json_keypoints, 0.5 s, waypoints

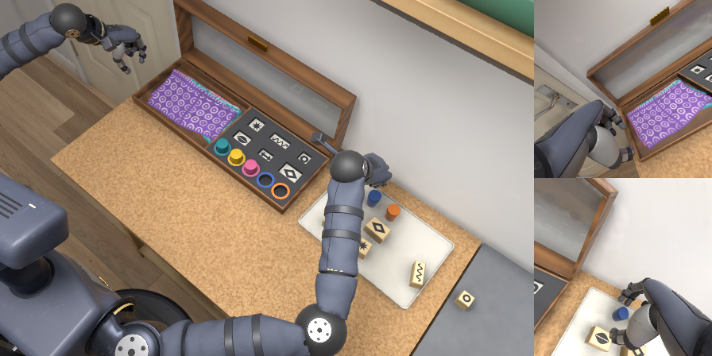R 660 -374 99, 0 0 -100, 97 -26 0, 47, tips 15 16 125, 24 78 126, 6 78 125, -10 40 66, -22 39 60. L 589 273 168, -1 -9 -100, -100 9 0, 19, tips 15 -23 124, 15 -70 126, 6 -43 74, -10 -41 66, -21 -39 60. Base. Camera 55 -492 1081, 43 27 -86, 57 -82 2
{"right": {"points": [659.4, -374.1, 218.6, 627.0, -364.9, 98.6, 692.0, -382.4, 98.6], "thumb": [14.7, 15.5, 124.6], "index": [23.9, 78.2, 125.8], "middle": [6.2, 77.5, 125.3], "ring": [-9.9, 40.2, 66.0], "little": [-21.6, 39.2, 59.8]}, "left": {"points": [589.2, 283.6, 287.4, 569.3, 274.9, 167.8, 607.9, 271.5, 167.9], "thumb": [14.7, -22.9, 124.4], "index": [15.0, -70.3, 125.6], "middle": [6.2, -43.2, 74.2], "ring": [-10.2, -40.6, 66.0], "little": [-21.1, -39.4, 59.5]}, "base": [0.0, 0.0, 0.000]}

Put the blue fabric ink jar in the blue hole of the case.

{"right": {"points": [684.1, -413.4, 181.0, 652.2, -404.6, 60.8, 717.5, -422.3, 61.2], "thumb": [14.7, 15.6, 124.6], "index": [23.9, 78.2, 125.7], "middle": [6.2, 77.6, 125.2], "ring": [-9.9, 40.3, 65.4], "little": [-21.5, 39.6, 59.2]}, "left": {"points": [589.3, 283.9, 287.1, 569.5, 275.2, 167.5, 607.7, 271.8, 167.6], "thumb": [14.6, -23.6, 124.5], "index": [14.8, -70.1, 125.6], "middle": [6.1, -43.3, 74.0], "ring": [-10.3, -40.6, 66.2], "little": [-21.4, -39.1, 59.3]}}
